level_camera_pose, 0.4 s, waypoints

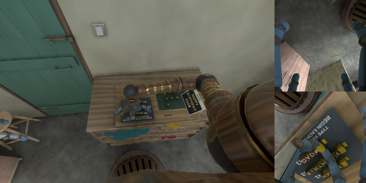R -34 793 354, 1 100 0, -11 0 99, 18, tips 0 -18 179, 129 0 170, 0 20 179, -130 0 169. L -623 547 92, 0 100 0, 96 0 28, 195, tips 0 110 179, 110 0 179, 0 -110 179, -110 0 179. Base. Head -16 55. Camera 847, 0 82 57, 100 0 0
R492698339501600500489500599018t500500500i500500500m500500500r500500500 L344637273500600500596500528195t500500500i500500500m500500500r500500500 B500500500 E500500

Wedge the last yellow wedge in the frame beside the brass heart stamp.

R491698338501600500489500599021t500497500m500502500 E501500
